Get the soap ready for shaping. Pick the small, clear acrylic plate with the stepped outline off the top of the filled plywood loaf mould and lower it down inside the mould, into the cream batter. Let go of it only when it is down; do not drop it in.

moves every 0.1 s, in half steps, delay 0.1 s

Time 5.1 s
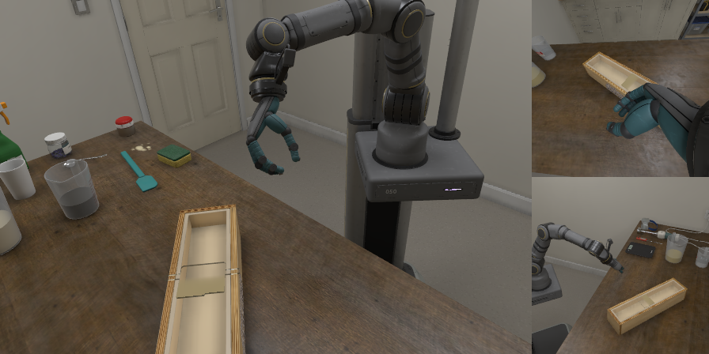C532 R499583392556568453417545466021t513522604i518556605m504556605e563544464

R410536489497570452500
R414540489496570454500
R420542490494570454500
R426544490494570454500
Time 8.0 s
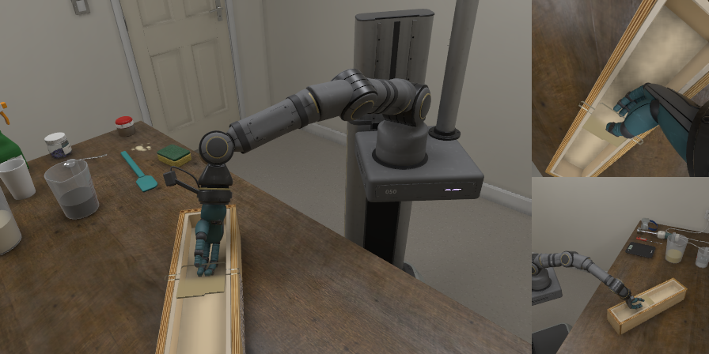C532 R460624376486531406505595530022t513522605i518556606m504556605e538577448

R500498498
Rt500503500i500496500m500497500
Rt500505500i500494500m500495500
Rt500505500i500493500m500495500
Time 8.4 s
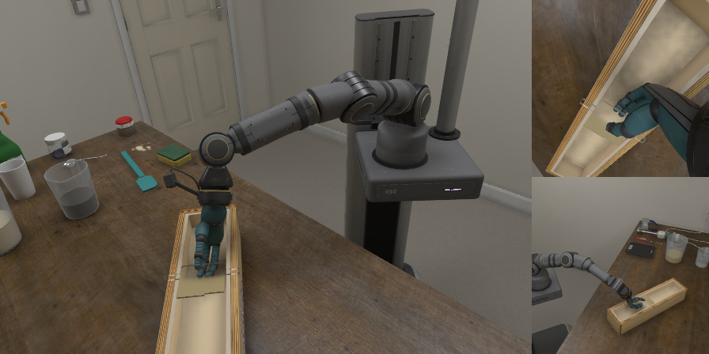C532 R461624375486531406505595530020t513522605i518555606m504556605e538577447

Rt500506500i500493500m500494500
Rt500505500i500493500m500494500
Rt500505500i500493500m500494500
Rt500506500m500494500
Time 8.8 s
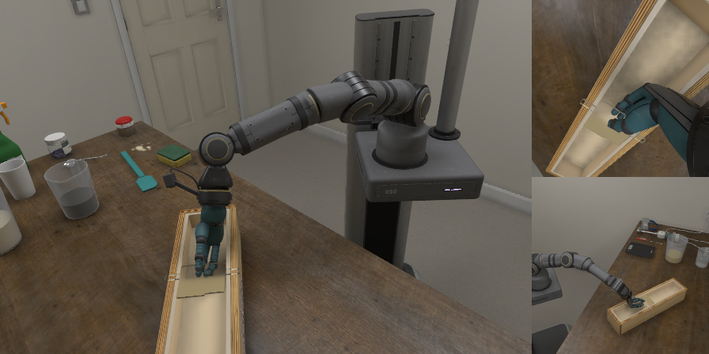C532 R460624375486531406505595530005t513530605i518546606m504548606e538577447

Rt500506500i500496499m500495500
Rt501506498i500495499m500499499
Rt501512495i499493497m500499498
Rt502516493i499490496m500497497
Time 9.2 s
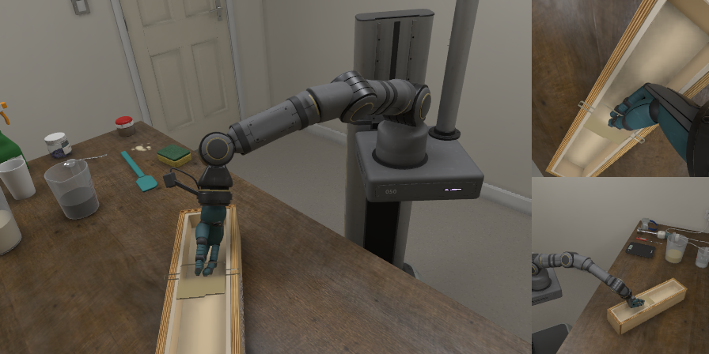C532 R460624375486531406505595530000t513531606i518543606m503544606e538577447

Rt502515494
Rt502513495
hold
hold
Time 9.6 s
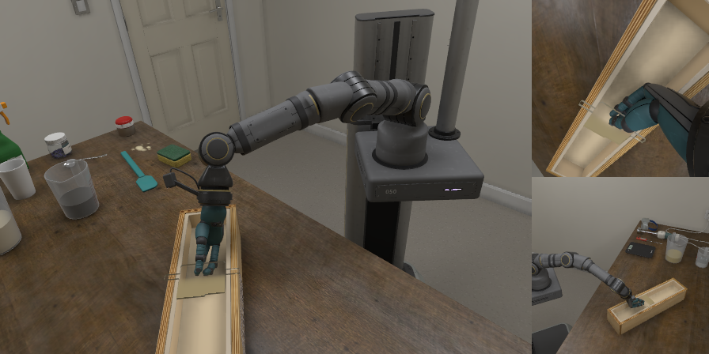C532 R460624375486531406505595530000t513532605i519543606m503544605e538577447

R500486500
R500472500502500502500
R500454502504496506500
R500446502505490514500
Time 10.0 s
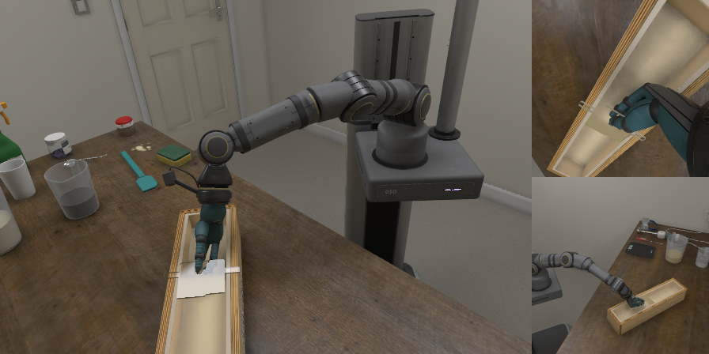C532 R460621375485531406505595531000t513532604i519542606m503545605e538576448

R500446504509478528500
R500454508514468541500
R499462510517462549500
R499466512521460549500
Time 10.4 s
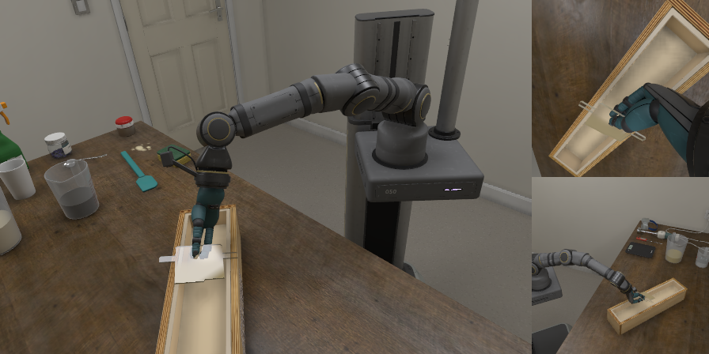C532 R460613376491534406488593535000t513532604i519542606m503545605e540573448

R501470512523460549500e529472489
R501472512527460550500
R501476512528460548500
R501480512530460546500
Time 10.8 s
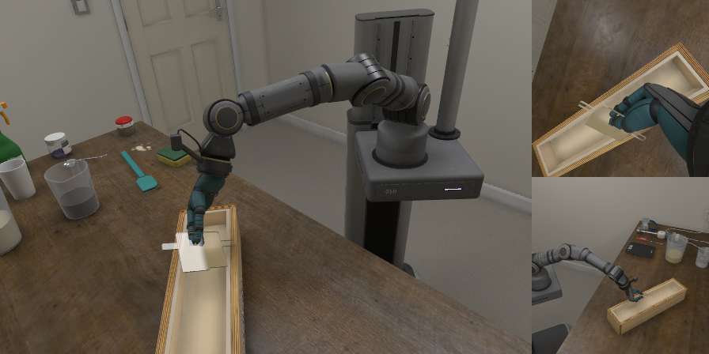C532 R461608378502546411452578539000t513532604i519542606m503545605e545568447

R501484512532460544500
R503488512534460544500
R503492512536460542500
R503492510538460542500
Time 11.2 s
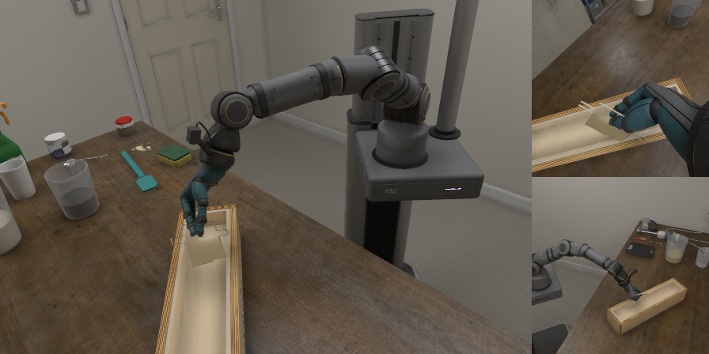C532 R461606381508565425421550535000t513532604i519542606m503545605e550564446

R502496508540462540500
R502496508542462538500
R504498506544462536500
R504498504544464534500
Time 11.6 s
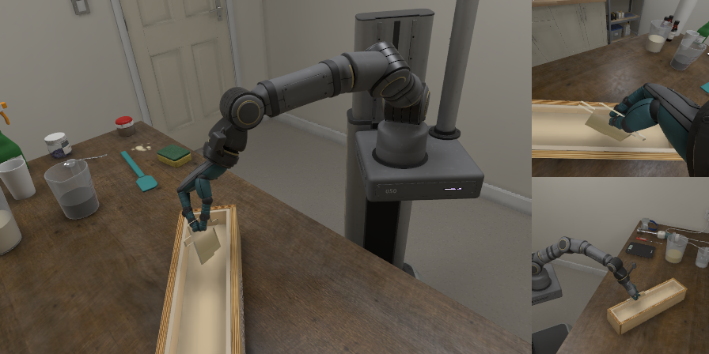C532 R462606383506581442406525525000t513532604i519542606m503545605e553563445

R504500500542466530500
R504500498539472526500
R502500498531476522500
R502500498525482517500
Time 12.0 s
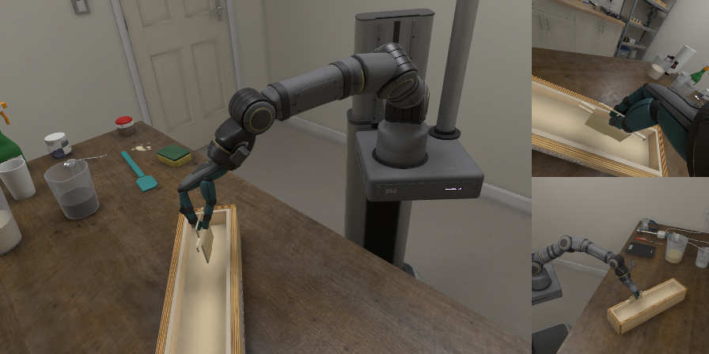C532 R462606385499594466400502507000t513532604i519542606m503545605e556564442

hold
R500500500508496504500t502514494i498490496
hold
hold
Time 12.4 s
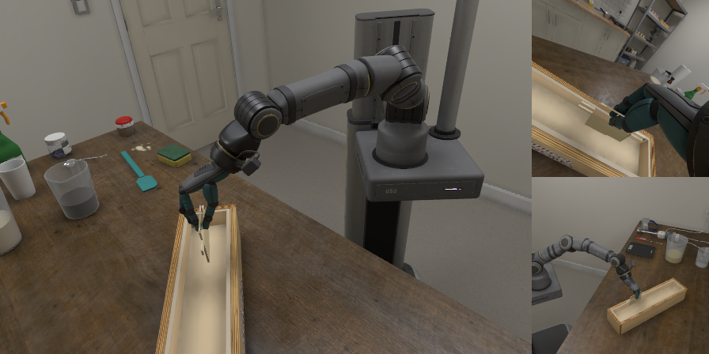C532 R462606385494597477400493499000t513532604i519542606m503545605e557564441

R500512500500502504500
R500526500500506506500
R500546502501508510500
R500556502502508508500
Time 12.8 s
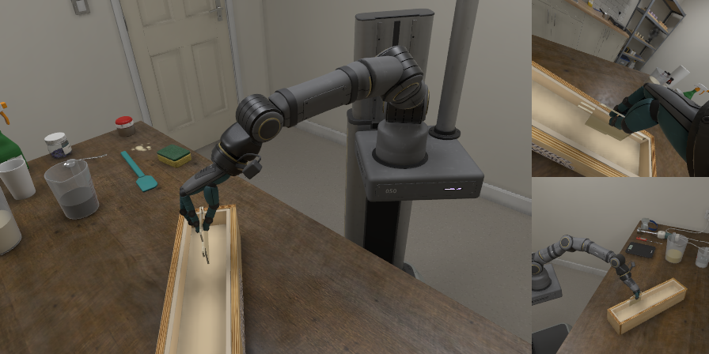C532 R462609385491597477400491501000t513532604i519542605m503545605e559565440

R500564502502506506500
R500564500
R500558500
R500550500
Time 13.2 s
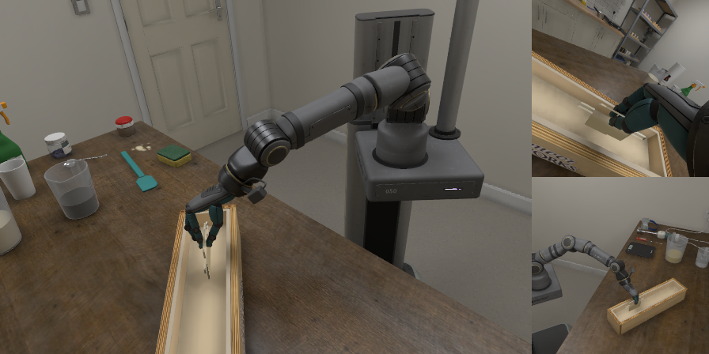C532 R462618385487597478401488504000t513532604i519542605m503545605e561568437

R500538500
R500528500
R500518500
R500512500
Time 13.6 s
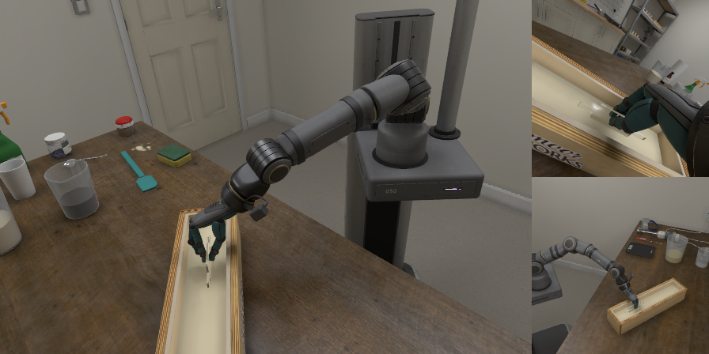C532 R462626385487597478401488504000t513532604i519542605m503545605e561570436

R500508500
hold
hold
Rt502511496i498493497m501497499
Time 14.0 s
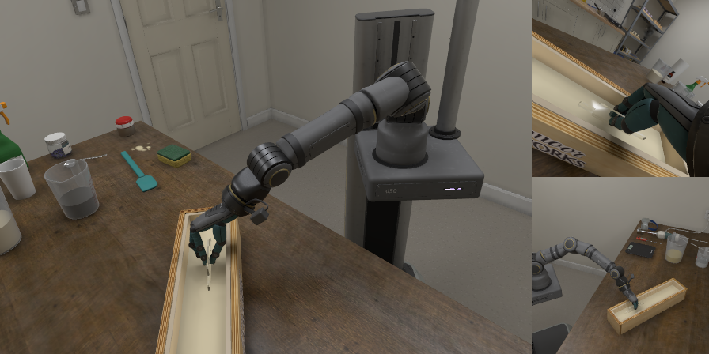C532 R462628385487597478401488504000t513532604i519542605m503544605e560571436

Rt501504499i499498499m500499500
Rt500499500i500501500m500501500
Rt500499500
Rt500498500i500501501m500502500
Rt500498500i500502501m500503500
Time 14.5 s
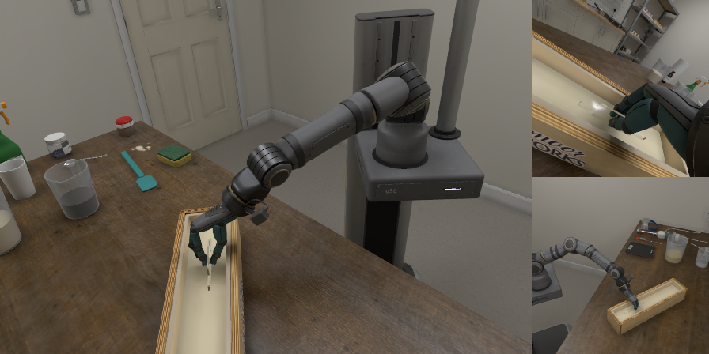C532 R462628385487597478401488504003t513530604i519544606m503546605e560571436

Rt500495500i500506500m500506500
Ri499508499
Rt500498500
Rt500501500
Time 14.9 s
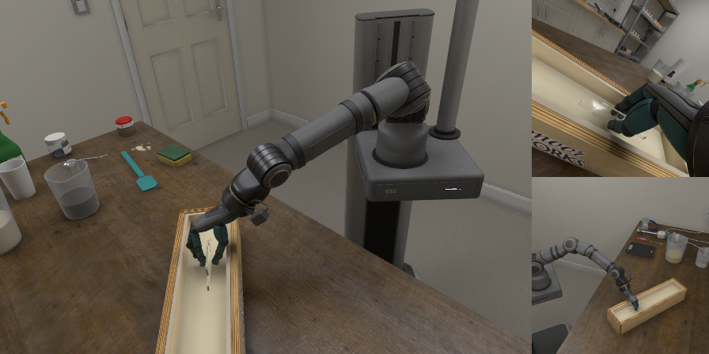C532 R462628385487597478401488504012t512526604i518548606m503551605e560571436

R500496500t500501500
R500488500i500501500
R500478500
R500464500
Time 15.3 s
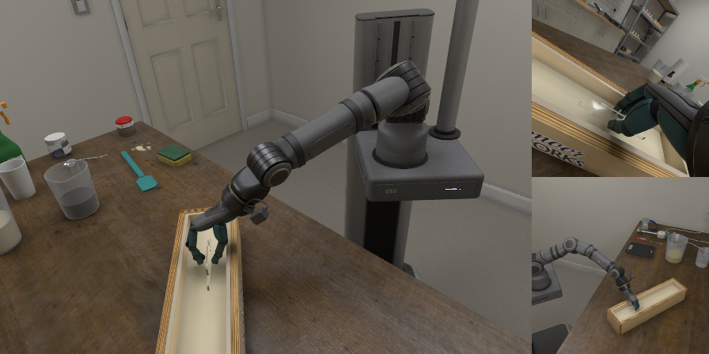C532 R462627385487597478401488504013t513526604i518552605m503552605e560571436

R500450500t500497500i500503500m500503500e506488504
R500434500t500492500i500508500m500509500
R502422498t500486500i500513500m500514500
R500416500t500483500i500516500m500515500
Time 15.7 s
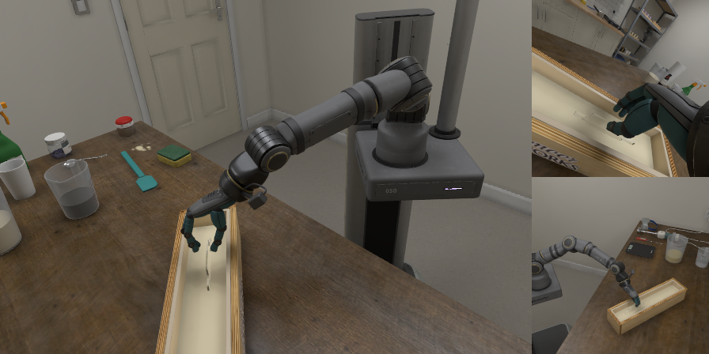C532 R462616385487597478401488504028t512519605i518560605m503560605e561568437

R500414500t500482500i500518500m500517500
R500422500t500482500i500517500m500518500
R500434500t500483499i500517499m500518500
R500458502t500487499i500512499m500513500
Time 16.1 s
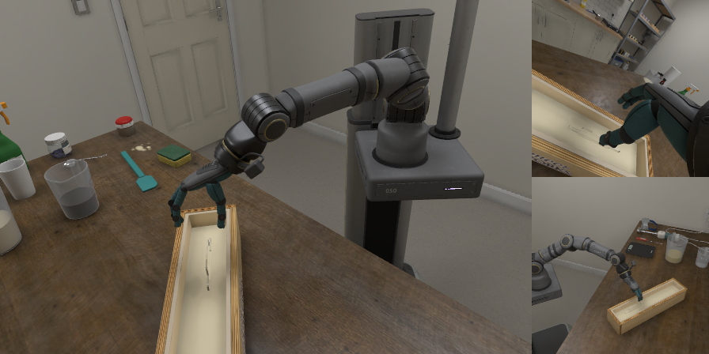C532 R462604385487597478401488504068t512499605i518580606m503580605e560565439

hold
hold
hold
hold
